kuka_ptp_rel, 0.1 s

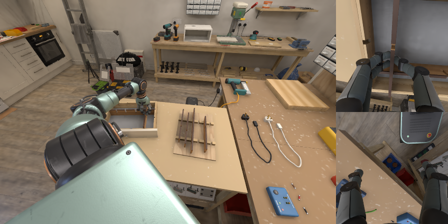R joints -32 6 141 1 -108 -87, 236 -263 61, 2 -7 -100, -1 100 -7, 126, tips 0 -75 146, 12 74 147, -12 74 147. L joints 1 64 71 68 -81 -57, 399 641 80, 3 -3 -100, -77 63 -4, 2, tips 0 10 145, 12 -9 146, -12 -9 146. Torso joints 817. Base. Head 49 45. Camera 105 63 721, 46 53 -71, 75 -66 0

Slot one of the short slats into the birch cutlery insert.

R: PTP_REL {A1 -0.04, A2 0.11, A3 0.02, A4 0.11, A5 0.03, A6 0.10}
L: PTP_REL {A1 0.36, A2 -0.74, A3 -0.62, A4 -0.74, A5 0.15, A6 -0.45}
L: GRIP(0.0)
